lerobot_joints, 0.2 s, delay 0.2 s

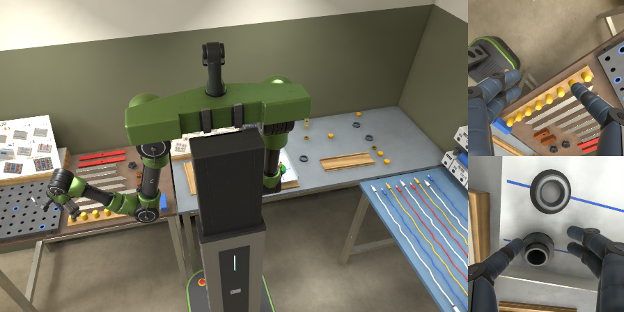R joints 1 -2 106 13 -66 160, 513 -203 86, 0 0 -100, -95 -31 0, 55, tips 0 -37 146, 12 34 146, -12 35 146. L joints 86 8 126 24 -100 153, 151 635 261, 0 0 -100, 67 74 0, 64, tips 0 41 145, 12 -40 146, -12 -40 146. Torso joints 718. Base. Camera -907 151 1423, 72 -15 -68, -23 -97 -2
{"right_j1.pos": 0.6, "right_j2.pos": -2.3, "right_j3.pos": 106.2, "right_j4.pos": 12.9, "right_j5.pos": -65.9, "right_j6.pos": 160.0, "right_grip.pos": 43, "right_thumb_x.pos": 0.0, "right_thumb_y.pos": -37.4, "right_thumb_z.pos": 145.8, "right_index_x.pos": 11.5, "right_index_y.pos": 34.4, "right_index_z.pos": 146.3, "right_middle_x.pos": -11.5, "right_middle_y.pos": 34.7, "right_middle_z.pos": 146.1, "left_j1.pos": 86.4, "left_j2.pos": 8.0, "left_j3.pos": 126.1, "left_j4.pos": 24.0, "left_j5.pos": -100.1, "left_j6.pos": 152.9, "left_grip.pos": 51, "left_thumb_x.pos": 0.0, "left_thumb_y.pos": 41.0, "left_thumb_z.pos": 145.2, "left_index_x.pos": 11.5, "left_index_y.pos": -39.9, "left_index_z.pos": 146.5, "left_middle_x.pos": -11.5, "left_middle_y.pos": -39.9, "left_middle_z.pos": 146.4, "t1.pos": 717.8, "forward.pos": 0.0, "left.pos": 0.0, "turn_left.pos": 0.0}

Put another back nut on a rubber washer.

{"right_j1.pos": 0.9, "right_j2.pos": 0.6, "right_j3.pos": 105.9, "right_j4.pos": 22.6, "right_j5.pos": -73.8, "right_j6.pos": 144.4, "right_grip.pos": 39, "right_thumb_x.pos": 0.0, "right_thumb_y.pos": -31.4, "right_thumb_z.pos": 144.7, "right_index_x.pos": 11.5, "right_index_y.pos": 34.3, "right_index_z.pos": 146.3, "right_middle_x.pos": -11.5, "right_middle_y.pos": 34.6, "right_middle_z.pos": 146.2, "left_j1.pos": 86.3, "left_j2.pos": 8.0, "left_j3.pos": 126.1, "left_j4.pos": 23.9, "left_j5.pos": -100.0, "left_j6.pos": 152.9, "left_grip.pos": 51, "left_thumb_x.pos": 0.0, "left_thumb_y.pos": 41.2, "left_thumb_z.pos": 145.2, "left_index_x.pos": 11.5, "left_index_y.pos": -39.7, "left_index_z.pos": 146.5, "left_middle_x.pos": -11.5, "left_middle_y.pos": -39.7, "left_middle_z.pos": 146.4, "t1.pos": 717.7, "forward.pos": 0.1, "left.pos": 0.1, "turn_left.pos": 0.0}
